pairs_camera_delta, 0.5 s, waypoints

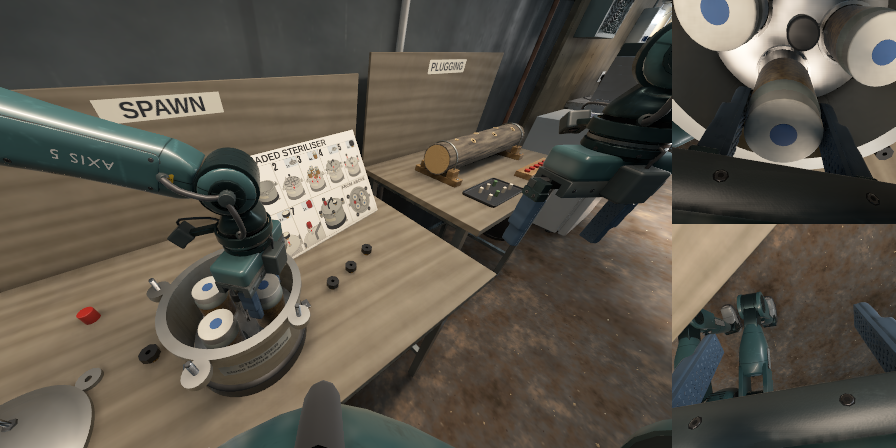R 312 14 322, -1 80 60, 100 -2 4, 110. L -119 118 377, -1 80 61, 21 -59 78, 54. Base. Camera 475, 0 -80 -60

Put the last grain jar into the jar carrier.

R: position x=+0 y=+0 z=+0 | L: position x=+0 y=+24 z=+19 grip=-6 | base forward=+0 left=+0 turn_left=+0.0
